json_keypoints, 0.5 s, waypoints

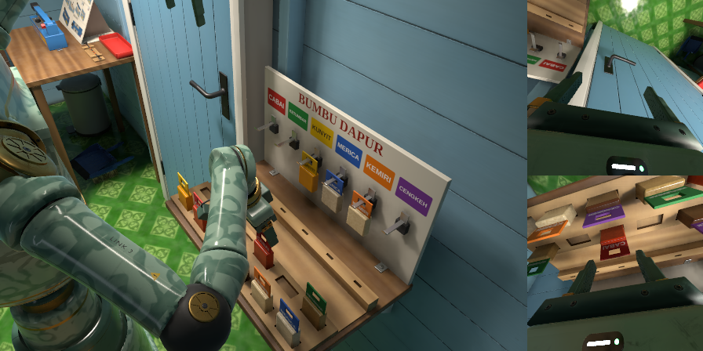R 440 -282 124, 31 0 -95, 2 100 0, 71. L 522 164 445, 18 14 -97, -16 98 11, 110. Base. Camera 98 -777 780, 44 63 -64, 82 -57 0
{"right": {"points": [402.7, -281.9, 237.9, 439.1, -327.8, 123.7, 440.8, -236.5, 124.1]}, "left": {"points": [500.1, 147.1, 561.8, 511.4, 227.7, 452.2, 532.2, 100.2, 437.7]}, "base": [0.0, 0.0, 0.000]}

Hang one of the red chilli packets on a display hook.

{"right": {"points": [402.1, -281.2, 168.3, 439.1, -327.5, 54.4, 440.0, -236.2, 54.3]}, "left": {"points": [500.2, 146.9, 561.8, 511.4, 227.6, 452.3, 532.3, 100.1, 437.7]}, "base": [0.2, 0.0, 0.000]}
